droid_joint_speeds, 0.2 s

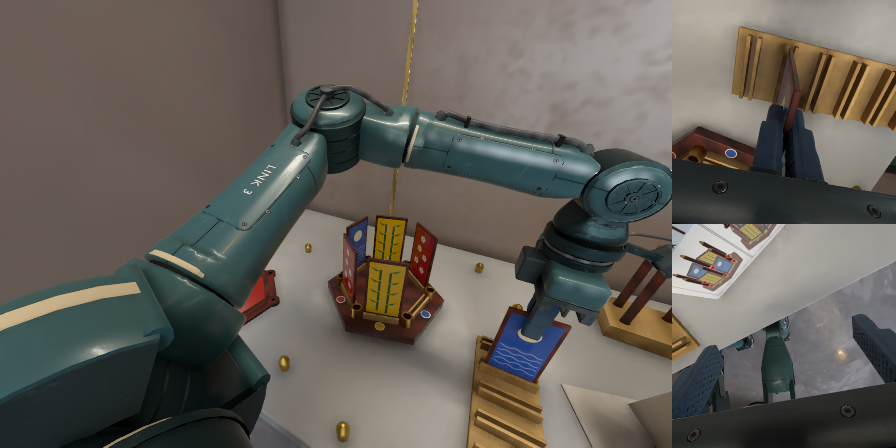R joints 116 61 -91 124 -67 100 -115, 341 -230 178, 0 0 -100, 0 -100 0, 110. L joints 116 18 -108 90 114 -82 -7, 459 43 131, 0 2 -100, -96 -28 0, 4. Torso joints 256. Base. Head 45 29. Camera 94 64 431, 62 62 -49, 71 -71 0

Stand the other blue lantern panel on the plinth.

[0.00, 0.00, 0.00, 0.00, 0.00, 0.00, 0.00, 0.00, 0.05, 0.00, 0.05, -0.04, 0.04, -0.08, -0.02, 1.00, 0.000, 0.000, 0.000, 0.00, 0.00, 0.00]
